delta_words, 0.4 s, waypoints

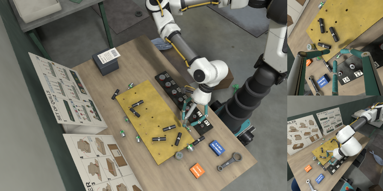R 170 880 352, -27 89 -36, 59 45 68, 40, tips 0 -26 199, 23 13 199, -23 13 200. Base. Camera 946, -3 87 50, 100 4 0

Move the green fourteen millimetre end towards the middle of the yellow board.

R right 1 down 32 near 7 tipnear 6 cw 10 tipright 2 open 1t500500500i500501500m500500500 B500500500
